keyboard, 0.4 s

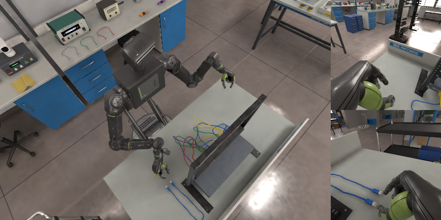R -70 1246 226, 50 77 -39, -62 0 -79, 15, tips 15 26 124, 15 67 125, 7 44 74, -10 40 66, -21 39 60. L 370 1048 770, 3 77 -64, -100 1 -3, 15, tips 15 -26 124, 15 -67 125, 6 -44 74, -10 -40 66, -21 -39 59. Base. Camera 1322, -5 87 49, 100 6 0

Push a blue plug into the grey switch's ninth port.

R> d27 f28 s8 e7 x1 L> a16 r2 w15 e16 x1
